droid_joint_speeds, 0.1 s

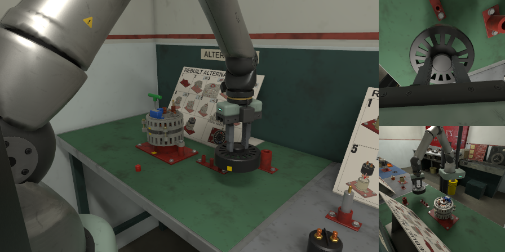R joints 61 35 4 102 -4 43 -59, 322 -443 121, 0 -1 -100, 9 -100 1, 36. Torso joints 546. Base. Camera -272 -118 404, 90 -29 -32, -31 -95 -1

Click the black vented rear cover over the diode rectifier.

[-0.51, -0.10, -0.05, -0.28, 0.05, 0.38, 0.71, 0.76, 0.000, 0.000, 0.000, 0.00]
